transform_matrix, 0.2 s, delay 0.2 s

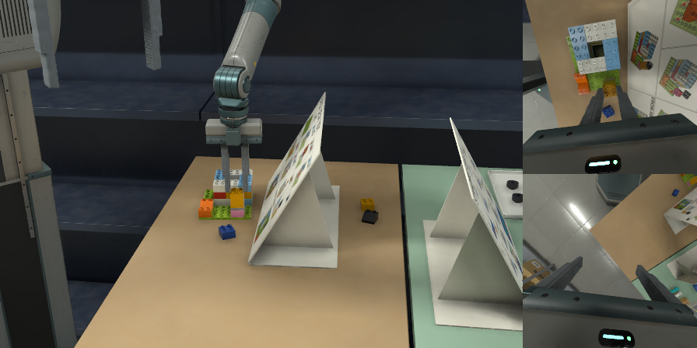R 714 -5 1376, 0 0 -100, 0 100 0, 128. L 250 470 904, 0 0 -100, 59 81 0, 31. Base. Camera 1545 -321 1604, -76 51 -40, 56 83 -2
right matrix: -1.000 0.001 -0.002 0.714 0.001 1.000 -0.002 -0.005 0.002 -0.002 -1.000 1.376; gripper: 0.128
left matrix: -0.807 0.591 0.001 0.250 0.591 0.807 0.000 0.470 -0.001 0.000 -1.000 0.904; gripper: 0.031
base: 0.000 0.000 0.000

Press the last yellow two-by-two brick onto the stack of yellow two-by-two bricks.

right matrix: -1.000 0.001 -0.001 0.713 0.001 1.000 -0.001 -0.005 0.001 -0.001 -1.000 1.376
left matrix: -0.806 0.591 0.003 0.257 0.591 0.806 -0.001 0.483 -0.003 0.000 -1.000 0.954
